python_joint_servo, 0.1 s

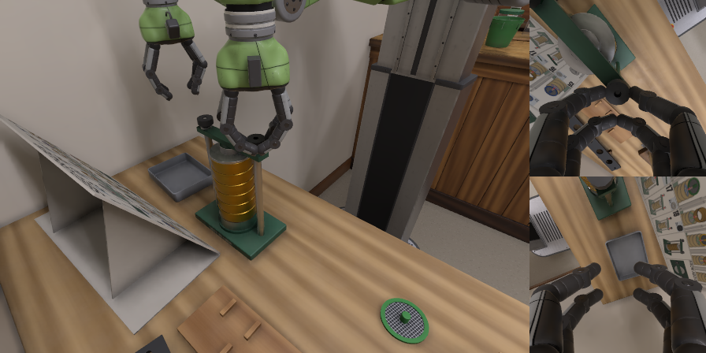R joints 1 16 49 54 104 165 119, 583 -203 260, 0 0 -100, 97 -26 0, 38, tips 18 -27 147, 18 27 147, -18 27 147, -18 -27 147. L joints -15 18 67 18 46 -129 25, 595 62 244, 0 1 -100, -81 59 0, 24, tips 18 19 146, 18 -21 146, -18 -7 142, -18 6 142. Torso joints 835. Camera 830 355 464, -51 -61 -60, -75 66 -3
right.servo_j([0.010, 0.277, 0.847, 0.945, 1.819, 2.886, 2.076])
right.gripper.move(0.038)
right.move_thumb(0.018, -0.027, 0.147)
right.move_index(0.018, 0.027, 0.147)
right.move_middle(-0.018, 0.027, 0.147)
right.move_ring(-0.018, -0.027, 0.147)
left.servo_j([-0.262, 0.320, 1.169, 0.310, 0.805, -2.255, 0.442])
left.gripper.move(0.024)
left.move_thumb(0.018, 0.019, 0.146)
left.move_index(0.018, -0.021, 0.146)
left.move_middle(-0.018, -0.007, 0.142)
left.move_ring(-0.018, 0.006, 0.142)
torso.move(0.835)

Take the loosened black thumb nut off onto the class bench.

right.servo_j([0.010, 0.272, 0.865, 0.932, 1.818, 2.888, 2.074])
right.move_index(0.018, 0.027, 0.146)
right.move_middle(-0.018, 0.027, 0.146)
right.move_ring(-0.018, -0.027, 0.146)
left.servo_j([-0.262, 0.270, 1.246, 0.285, 0.811, -2.264, 0.989])
left.gripper.move(0.009)
left.move_thumb(0.019, 0.006, 0.141)
left.move_index(0.018, -0.001, 0.139)
left.move_middle(-0.018, -0.002, 0.139)
left.move_ring(-0.018, 0.000, 0.139)
torso.move(0.832)
